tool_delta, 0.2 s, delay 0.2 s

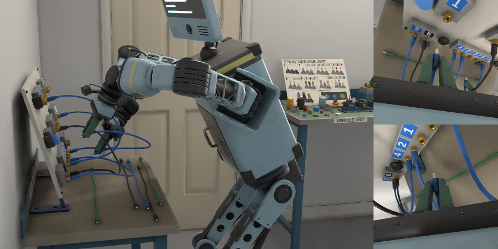R -319 526 1798, -46 70 -55, 4 63 78, 13. L -319 408 1595, -53 85 3, -31 -22 92, 13. Base. Camera 674, 0 23 97, 100 -1 0

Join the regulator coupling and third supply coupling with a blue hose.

R532480536504498498487 L526516523496500504487
